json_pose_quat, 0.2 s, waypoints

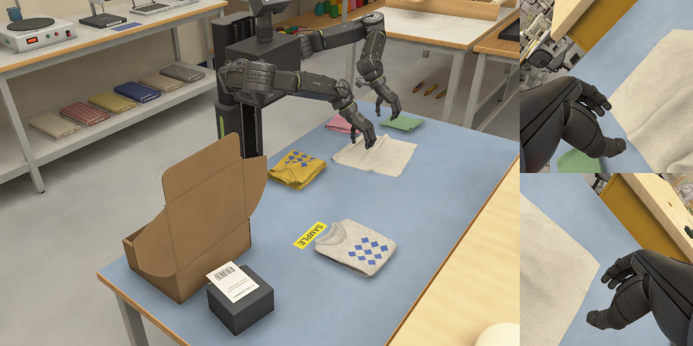R 540 -77 102, -1 0 -100, 99 17 -1, 41, tips 13 12 105, 18 66 105, 4 66 105, -10 67 102, -23 68 92. L 511 154 103, 0 0 -100, -100 0 0, 42, tips 12 -12 104, 18 -66 105, 3 -66 106, -11 -66 103, -23 -68 92. Base. Camera 1176 -1332 882, -56 63 -55, 76 64 -4
{"right": {"position": [0.540, -0.077, 0.102], "rotation": [0.003, -0.644, -0.765, 0.001], "gripper": 0.041, "thumb": [0.013, 0.012, 0.105], "index": [0.018, 0.066, 0.105], "middle": [0.004, 0.066, 0.105], "ring": [-0.010, 0.067, 0.102], "little": [-0.023, 0.068, 0.092]}, "left": {"position": [0.511, 0.154, 0.103], "rotation": [0.001, -0.707, 0.707, 0.000], "gripper": 0.042, "thumb": [0.012, -0.012, 0.104], "index": [0.018, -0.066, 0.105], "middle": [0.003, -0.066, 0.106], "ring": [-0.011, -0.066, 0.103], "little": [-0.023, -0.068, 0.092]}, "base": [0.000, 0.000, 0.000]}

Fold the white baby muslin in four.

{"right": {"position": [0.541, -0.076, 0.090], "gripper": 0.036, "thumb": [0.013, 0.016, 0.104], "index": [0.018, 0.064, 0.105], "middle": [0.004, 0.065, 0.104], "ring": [-0.010, 0.064, 0.102], "little": [-0.023, 0.065, 0.092]}, "left": {"position": [0.510, 0.153, 0.091], "rotation": [0.000, -0.716, 0.698, 0.000], "gripper": 0.035, "thumb": [0.012, -0.017, 0.104], "index": [0.018, -0.064, 0.105], "middle": [0.003, -0.064, 0.105], "ring": [-0.011, -0.063, 0.103], "little": [-0.023, -0.065, 0.092]}}
